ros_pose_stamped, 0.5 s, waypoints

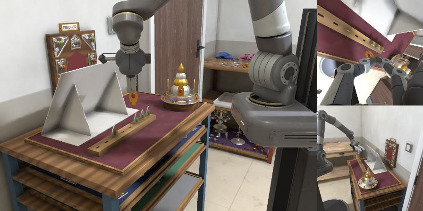R 517 -83 210, 2 -47 -88, 2 -88 47, 0, tips 0 3 168, 30 126 155, 0 22 180, -30 127 155. Base. Camera 409 871 486, 2 -94 -34, -100 -2 0
pose: {position: {x: 0.5169, y: -0.0834, z: 0.2100}, orientation: {x: 0.970, y: 0.014, z: 0.008, w: 0.242}}
gripper: {position: 0.0000}
thumb: {thumb_x: 0.0000, thumb_y: 0.0031, thumb_z: 0.1681}
index: {index_x: 0.0303, index_y: 0.1264, index_z: 0.1551}
middle: {middle_x: 0.0000, middle_y: 0.0216, middle_z: 0.1796}
ring: {ring_x: -0.0303, ring_y: 0.1265, ring_z: 0.1553}
base: {forward: 0.0000, left: 0.0000, turn_left: 0.000}

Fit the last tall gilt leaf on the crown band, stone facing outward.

pose: {position: {x: 0.4411, y: -0.1959, z: 0.2236}, orientation: {x: 0.902, y: -0.355, z: -0.089, w: 0.229}}
thumb: {thumb_x: 0.0000, thumb_y: 0.0105, thumb_z: 0.1638}
index: {index_x: 0.0303, index_y: 0.1258, index_z: 0.1552}
middle: {middle_x: 0.0000, middle_y: 0.0055, middle_z: 0.1735}
ring: {ring_x: -0.0303, ring_y: 0.1266, ring_z: 0.1554}
base: {forward: 0.0002, left: 0.0000, turn_left: 0.000}
